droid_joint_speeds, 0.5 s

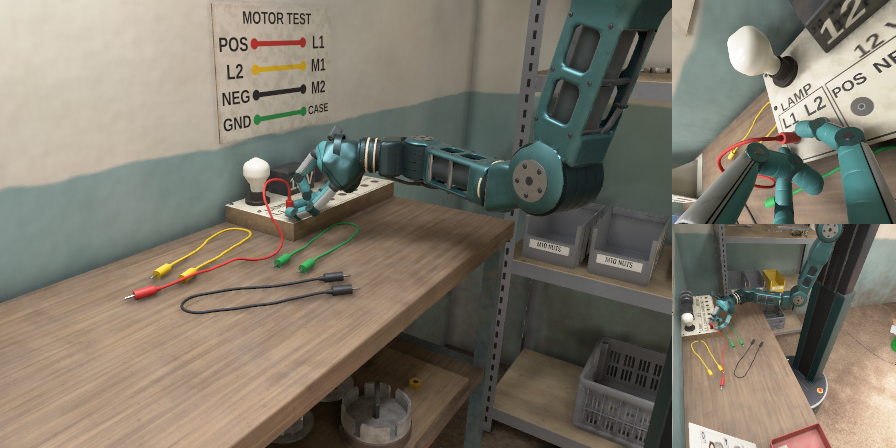R joints 44 5 86 90 -49 90, 539 -204 60, 77 7 -63, -63 -6 -78, 34, tips 0 29 105, 21 12 150, -20 12 150. Torso joints 735. Base. Camera 206 673 359, 26 -90 -34, -96 -28 1

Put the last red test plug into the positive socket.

[0.03, -0.07, 0.13, -0.01, -0.03, 0.02, 0.78, 0.000, 0.000, 0.003, 0.004, 0.001, 0.005, -0.002, 0.001, 0.005, 0.000, 0.000, 0.000, 0.000]
